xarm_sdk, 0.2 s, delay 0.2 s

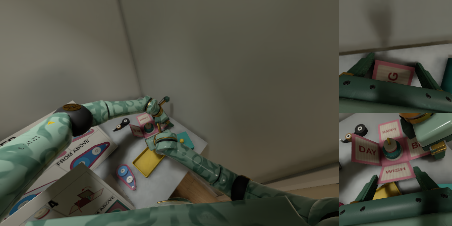R 428 47 57, 57 27 -77, 44 -90 1, 83. L 567 -27 16, 22 -44 -87, -90 -43 -1, 97. Base. Camera 133 -6 597, 64 -5 -77, -8 -100 0
right.set_servo_cartesian([427.5, 46.7, 57.4, 179.5, -39.3, 26.1])
right.set_gripper_position(643)
left.set_servo_cartesian([567.1, -26.9, 15.9, -179.2, -29.1, -65.1])
left.set_gripper_position(750)
base.move(0.0, 0.0, 0.0)

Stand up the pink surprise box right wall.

right.set_servo_cartesian([427.7, 46.5, 57.3, 179.5, -39.3, 26.1])
right.set_gripper_position(602)
left.set_servo_cartesian([567.0, -26.4, 17.8, -179.2, -29.1, -65.1])
left.set_gripper_position(619)
base.move(0.1, 0.1, 0.0)
